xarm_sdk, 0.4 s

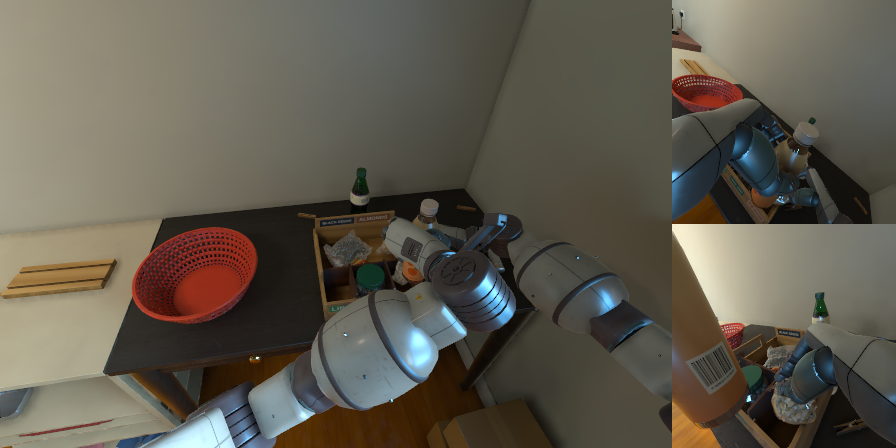R 733 -103 891, -33 63 -70, 78 60 17, 0, tips 17 46 153, 30 61 154, 6 71 154. L 634 -100 1082, 77 -30 -56, -35 -94 2, 50, tips 21 -16 153, 29 -87 155, 6 -86 155. Base. Head 8 42. Camera 141 10 1532, 74 10 -67, 14 -99 0
right.set_servo_cartesian([733.5, -103.4, 891.0, 166.7, -43.8, 136.6])
right.set_gripper_position(0)
right.move_thumb(17.3, 46.2, 153.0)
right.move_index(29.7, 61.2, 154.5)
right.move_middle(6.1, 71.2, 153.9)
left.set_servo_cartesian([634.5, -100.0, 1082.0, 178.3, -56.1, -19.3])
left.set_gripper_position(360)
left.move_thumb(21.2, -16.1, 153.1)
left.move_index(29.1, -87.5, 154.6)
left.move_middle(5.7, -86.4, 154.8)
base.move(0.0, 0.0, 0.0)
head.move(8.0, 41.9)

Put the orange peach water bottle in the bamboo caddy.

right.set_servo_cartesian([733.7, -102.5, 891.9, 166.7, -43.7, 136.6])
right.move_thumb(22.3, 55.9, 150.4)
right.move_index(29.7, 54.9, 152.0)
right.move_middle(5.7, 70.1, 153.4)
left.set_servo_cartesian([631.8, -104.6, 1065.2, 178.3, -56.2, -19.7])
left.set_gripper_position(257)
left.move_thumb(23.6, -34.1, 151.2)
left.move_index(29.2, -75.9, 151.7)
left.move_middle(5.4, -82.0, 153.7)
base.move(0.1, 0.0, 0.0)
